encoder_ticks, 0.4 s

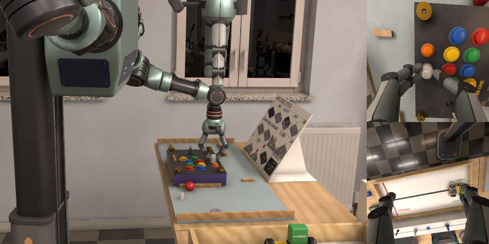R joints 28 98 125 -67 109 127, 330 -399 534, 0 0 -100, 0 100 0, 126, tips 0 -75 146, 12 74 147, -12 74 147. L joints -8 55 78 58 -75 -2, 368 579 89, 0 -1 -100, -99 -15 0, 19, tips 0 18 145, 12 -18 146, -12 -18 146. Torso joints 906. Base. Camera 297 -1227 649, -2 97 -23, 100 3 2
2370,3158,3474,1284,3285,3495,126,0,-75,146,12,74,147,-12,74,147,1958,2676,2933,2704,1193,2028,19,0,18,145,12,-18,146,-12,-18,146,906,0,0,2048

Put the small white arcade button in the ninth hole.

2370,3158,3474,1285,3284,3495,126,0,-75,146,12,74,147,-12,74,147,1968,2656,2914,2685,1197,2015,4,0,9,141,12,-9,143,-12,-13,144,906,0,0,2048
